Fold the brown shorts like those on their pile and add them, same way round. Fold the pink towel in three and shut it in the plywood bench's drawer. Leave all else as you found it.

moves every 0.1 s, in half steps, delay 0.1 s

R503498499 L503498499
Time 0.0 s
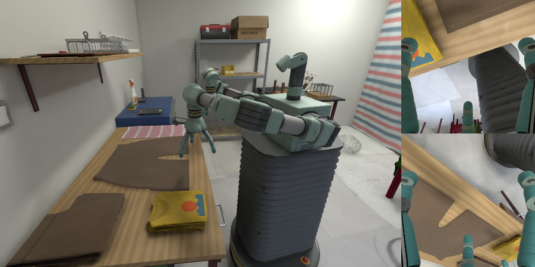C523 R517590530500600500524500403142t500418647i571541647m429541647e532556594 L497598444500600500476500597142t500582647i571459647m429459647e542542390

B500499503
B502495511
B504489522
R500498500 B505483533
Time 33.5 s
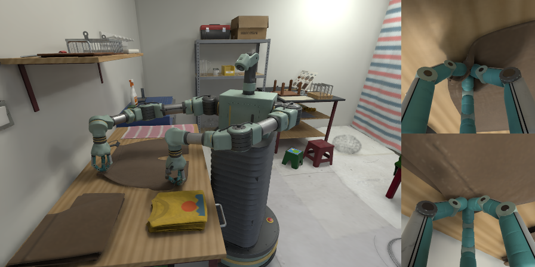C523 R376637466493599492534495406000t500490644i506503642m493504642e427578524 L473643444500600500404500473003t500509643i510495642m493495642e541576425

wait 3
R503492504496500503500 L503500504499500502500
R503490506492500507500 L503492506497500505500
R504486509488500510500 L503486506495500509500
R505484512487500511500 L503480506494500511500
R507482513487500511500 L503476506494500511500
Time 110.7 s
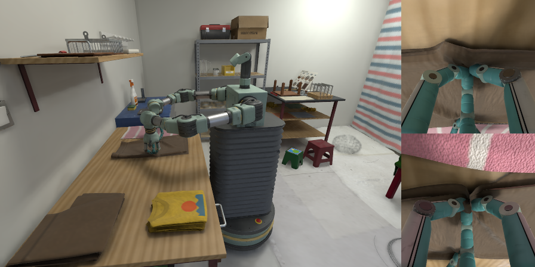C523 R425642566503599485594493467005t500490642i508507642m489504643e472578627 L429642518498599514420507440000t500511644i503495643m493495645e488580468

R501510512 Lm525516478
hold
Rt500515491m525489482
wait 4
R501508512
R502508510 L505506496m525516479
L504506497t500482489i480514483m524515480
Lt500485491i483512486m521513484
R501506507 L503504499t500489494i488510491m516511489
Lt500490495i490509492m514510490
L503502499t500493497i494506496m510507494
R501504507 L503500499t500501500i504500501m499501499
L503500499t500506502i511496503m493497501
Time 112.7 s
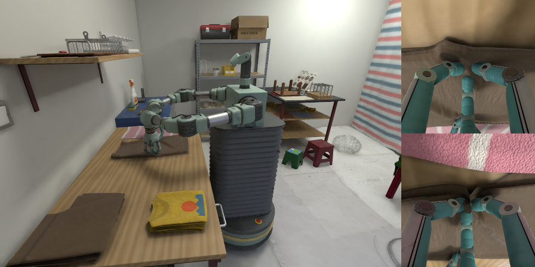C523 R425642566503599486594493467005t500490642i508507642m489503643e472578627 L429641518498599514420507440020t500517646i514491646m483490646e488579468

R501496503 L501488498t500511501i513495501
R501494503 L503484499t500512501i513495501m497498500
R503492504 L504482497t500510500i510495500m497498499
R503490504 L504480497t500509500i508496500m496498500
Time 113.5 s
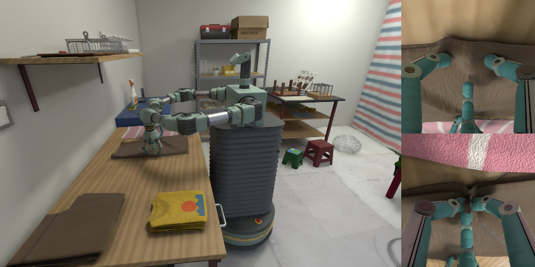C523 R425641567503599486594493467004t500490642i508506642m490502643e471576627 L429637517498599514420507440051t500534647i530483647m473485647e488576467

R503490499 L503490499t500503500i502499500m496497500
L503490499t500503500i503498500m497498500
R503492499 L501492498t500504500i504498500m497498500
R502492501 L501492498t500504500i504498500m496498500
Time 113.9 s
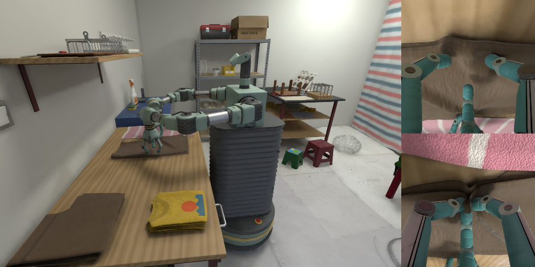C523 R425640567503599486594493467004t500490642i508506642m490502643e471576627 L429636517498599514420507440058t500537647i532482647m468482647e488575467

R502492501 Lt500503500i503498500m497498500
R502492501 L500494500t500504500i503498500m496498500
R502492501 L500494500498500499500i503498500m497498500
Lt500504500i504498500m496498500
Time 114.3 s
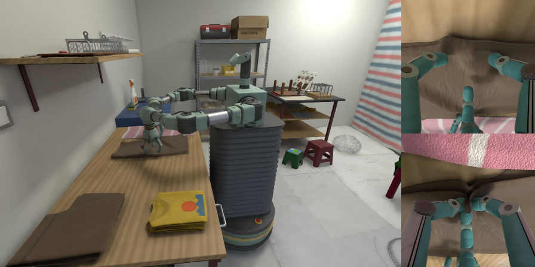C523 R425639567503599486594493467004t500490642i508506642m490502643e471575627 L429635517498599514420507440067t500542646i536479647m464479647e488575468

R503494499 L501494498t500503500i503498500m497498500
R503494499 Lt500504500i503498500m497498500
R503494499 L501494498t500504500i503498500m497498500
R503494499 L501496498i503498500m497498500
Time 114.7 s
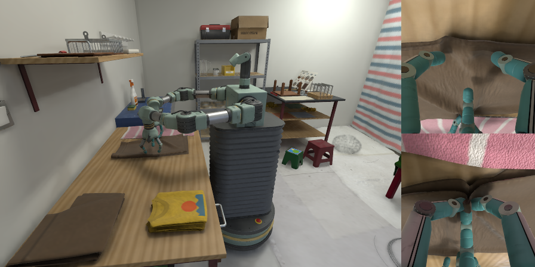C523 R425638567503599486594493466004t500490642i508506642m490502643e471575627 L429635517499599513420507440076t500546646i540477647m461477647e487575468

R504494502 Lt500503500i503498500m496498500
Lt500503500i503498500
R504494502 Lt500502500i502499500
hold
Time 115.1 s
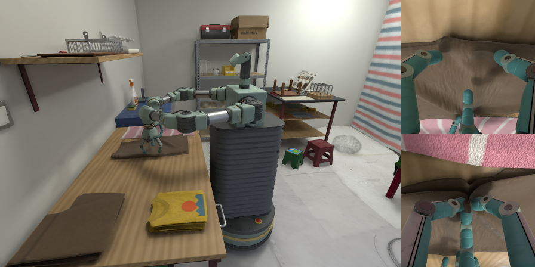C523 R425638567503599486594493467004t500490642i508506642m490502643e471575627 L428635517499599513420507440084t500550646i543475647m457475647e487574468

R503496499
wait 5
L501496498
hold
hold
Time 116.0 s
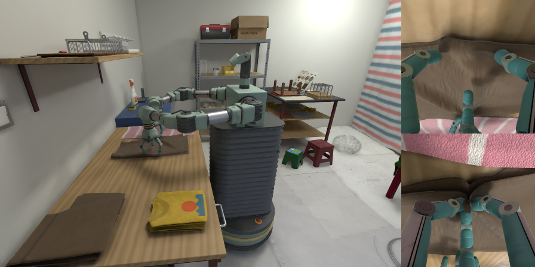C523 R425638567503599486594493467004t500490642i508506642m490502643e471575627 L428635516499599513420507440084t500550646i543475647m456475647e487574468

L502498501
hold
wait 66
L499500502500498500500t500502500i502499500m499499500
L495506504500496500500t500503500i503499500m498498500
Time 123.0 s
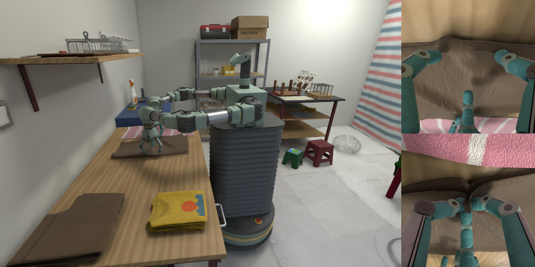C523 R425638567503599486594493467004t500490642i508506642m490502643e471575627 L428635517499599513421507440085t500551646i544475647m456475647e487574468

L495512506502494501500i502499500
L495516504
L498518504
L502518501
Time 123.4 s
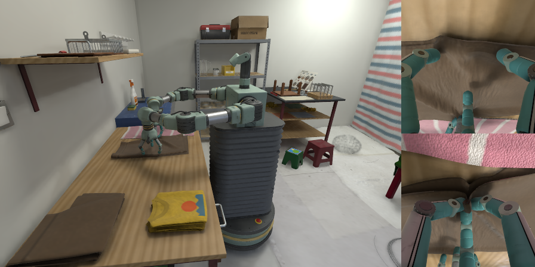C523 R425638567503599486594493467004t500490642i508506642m490502643e471575627 L427637517498599514422507438089t500553646i545474647m455473647e487576470

hold
L503506499
hold
hold
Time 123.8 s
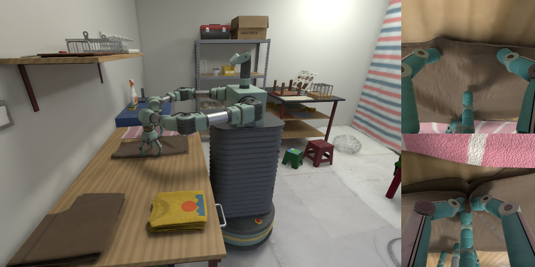C523 R425638567503599486594493467004t500490642i508506642m490502643e471575627 L427639517498599514422507438090t500554646i545474647m455473647e487577470

hold
hold
hold
Lt500499501
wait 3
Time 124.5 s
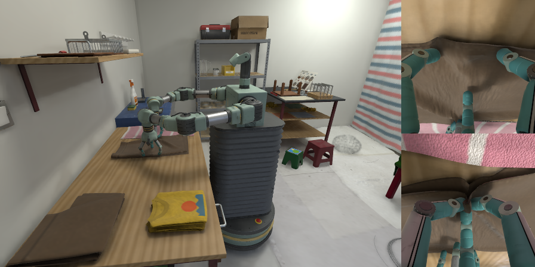C523 R425638567503599486594493467004t500490642i508506642m490502643e471575627 L427639517498599514422507438089t500553647i545474647m455473647e487577470

L504502502
L504504502
L504506502t500500499
hold
hold
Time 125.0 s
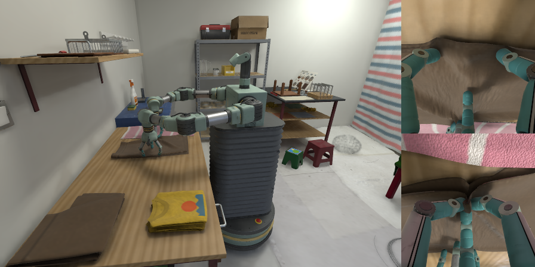C523 R425638567503599486594493467004t500490642i508506642m490502643e471575627 L427640518498599514422507438089t500553646i545474647m455473647e487578470

L502504501
Li501499500
L502504501
L503504499
L503506499
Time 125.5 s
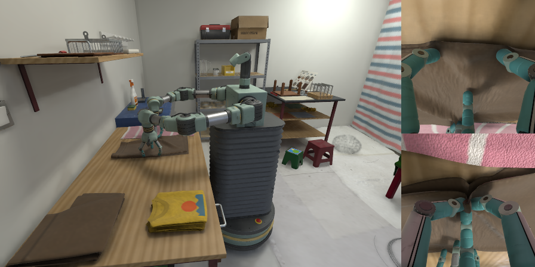C523 R425638567503599486594493467004t500490642i509506642m490502643e471575627 L427640518498599514422507438089t500552646i546474647m455473647e487578470

hold
hold
Lt500501501i501499500
hold
hold
hold
hold
Lt500502500
hold
Li501500500
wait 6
Li502499500
hold
hold
Lt500499500i499501500m501501499
Lt500494500i492505500m507505499
Lt500487499i484509498m516509498
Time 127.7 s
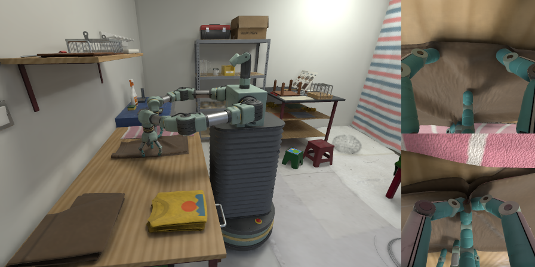C523 R425638567503599486594493467004t500490642i509506642m490502643e471575627 L427641518498599513422506438086t500552646i545474646m457475646e487578470

L504506500t500484498i480511497m518511497
L504506500i486508498m512507498
Lt500496500i496503500m503502500
L505502498t500505501i507496502m492495502
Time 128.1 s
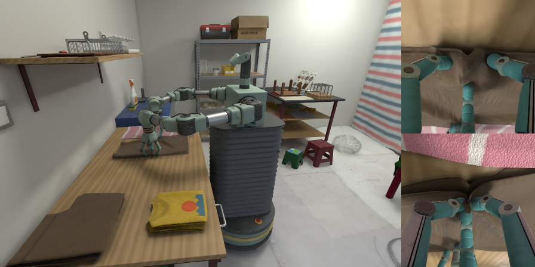C523 R425638567503599486594493467004t500490642i509506642m490502643e471575627 L427641517498599513422507438052t500538645i528483644m473484644e487579470

Lt500510501i513493502m486492502
Lt500510502i514492502m487493502
Lt500509501i513493501
Lt500507501i511494501m497498500
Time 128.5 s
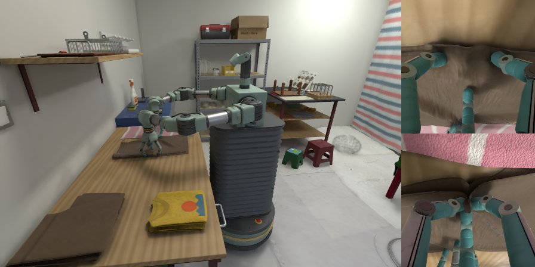C523 R425638567503599486594493466004t500490642i509506642m490502643e471575627 L427641518498599514422507438076t500546646i538478646m459476647e487578470

Lt500506501i510495501
Lt500502501i503499501
L502508496t500495500i494504500m506503500
Lt500489498i487508498m513507498
Lt500484497i481512496m519511496
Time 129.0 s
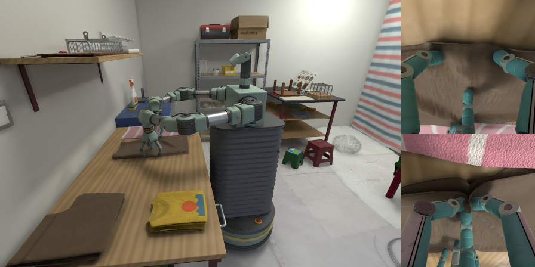C523 R425638567503599486594493467004t500490642i509505642m490502643e471575627 L427641517498599513422507438075t500546647i539477646m461477647e487578470

Lt500488498i486509497m512507497
L505504498t500493500i493505500m505503500
Li498501501
L505504498t500498501i500500501m499500501
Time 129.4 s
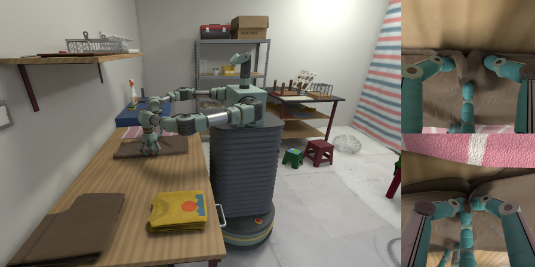C523 R425638567503599486594493467004t500490642i509505642m490502643e471575627 L427641517498599514422507438045t500534645i524485644m475485644e487579470

L504506500i501500501m499499501
L504508500t500499501m498499501
Li502500501
Lt500502501i504499502m497498501
L505508498t500506501i508496502m494497501
Lt500509501i511494502m491495501
